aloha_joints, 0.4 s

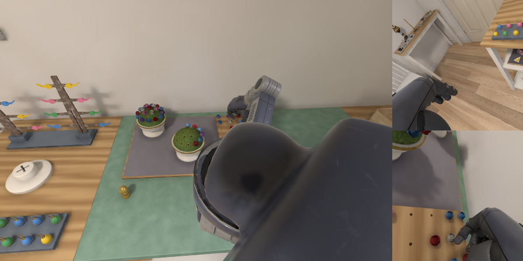R joints 83 46 -1 68 28 -89 -74, 235 -731 97, -12 -27 -96, 99 -14 -8, 18, tips 15 24 124, 16 70 125, 7 44 74, -10 40 66, -22 40 59. L joints 83 72 -46 100 73 -98 3, 422 442 294, 0 0 -100, -100 0 0, 96, tips 15 12 123, 21 -106 124, 4 -106 125, -13 -107 122, -28 -104 102. Torso joints 532. Base. Head -60 43. Camera 73 -72 638, 36 -63 -68, -87 -50 0
[1.448, 1.258, -0.802, 1.750, 1.269, -1.711, 0.047, 1.00, 0.015, 0.012, 0.123, 0.021, -0.106, 0.124, 0.004, -0.106, 0.125, -0.013, -0.107, 0.122, -0.028, -0.104, 0.102, 1.444, 0.803, -0.020, 1.186, 0.485, -1.562, -1.292, 0.19, 0.015, 0.024, 0.124, 0.016, 0.070, 0.125, 0.007, 0.044, 0.074, -0.010, 0.040, 0.066, -0.022, 0.040, 0.059, 0.532, 0.000, 0.000, 0.000, -1.051, 0.751]

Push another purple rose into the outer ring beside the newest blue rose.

[1.446, 1.258, -0.802, 1.749, 1.268, -1.710, 0.047, 1.00, 0.015, 0.012, 0.123, 0.021, -0.106, 0.124, 0.004, -0.106, 0.125, -0.013, -0.107, 0.122, -0.028, -0.104, 0.102, 1.500, 0.744, 0.028, 1.154, 0.564, -1.454, -1.450, 0.19, 0.015, 0.024, 0.124, 0.016, 0.070, 0.125, 0.007, 0.044, 0.074, -0.010, 0.040, 0.066, -0.022, 0.040, 0.059, 0.532, 0.000, 0.000, 0.000, -1.048, 0.751]
